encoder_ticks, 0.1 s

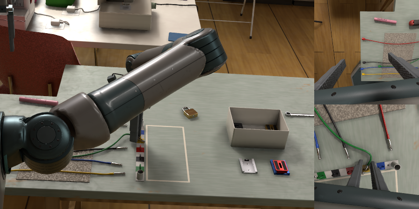R joints -54 119 26 101 103 -57 -37, 542 -508 739, 0 0 -100, 89 -45 0, 24. L joints 109 2 -91 65 108 -98 64, 654 -65 1007, 0 0 -100, 0 -100 0, 128. Torso joints 553. Camera -817 -268 1725, 83 -18 -53, -17 -98 7
1437,3406,2347,3193,3223,1396,1630,24,3293,2071,1017,2785,3272,931,2776,128,553

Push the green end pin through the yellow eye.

1444,3392,2341,3191,3219,1392,1617,23,3293,2071,1017,2785,3272,931,2777,128,553
